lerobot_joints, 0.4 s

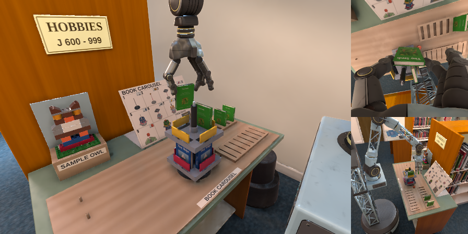R joints -25 15 -33 120 10 45 99, 592 -52 311, 5 -3 -100, -40 -91 1, 70, tips 0 -49 176, 30 97 176, 0 44 178, -30 96 176. Torso joints 550. Camera 182 450 499, 62 -66 -43, -74 -67 -5
{"j1.pos": -24.6, "j2.pos": 14.5, "j3.pos": -33.4, "j4.pos": 120.2, "j5.pos": 9.5, "j6.pos": 44.6, "j7.pos": 99.5, "grip.pos": 46, "thumb_x.pos": 0.0, "thumb_y.pos": -48.7, "thumb_z.pos": 175.6, "index_x.pos": 30.3, "index_y.pos": 97.3, "index_z.pos": 175.6, "middle_x.pos": 0.0, "middle_y.pos": 44.2, "middle_z.pos": 177.7, "ring_x.pos": -30.3, "ring_y.pos": 95.9, "ring_z.pos": 176.1, "t1.pos": 549.5}

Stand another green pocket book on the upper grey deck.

{"j1.pos": -26.3, "j2.pos": 11.7, "j3.pos": -29.4, "j4.pos": 121.7, "j5.pos": 7.6, "j6.pos": 48.6, "j7.pos": 90.6, "grip.pos": 36, "thumb_x.pos": 0.0, "thumb_y.pos": -27.4, "thumb_z.pos": 171.8, "index_x.pos": 30.3, "index_y.pos": 96.9, "index_z.pos": 175.8, "middle_x.pos": 0.0, "middle_y.pos": 13.2, "middle_z.pos": 169.7, "ring_x.pos": -30.3, "ring_y.pos": 95.5, "ring_z.pos": 176.3, "t1.pos": 549.4}
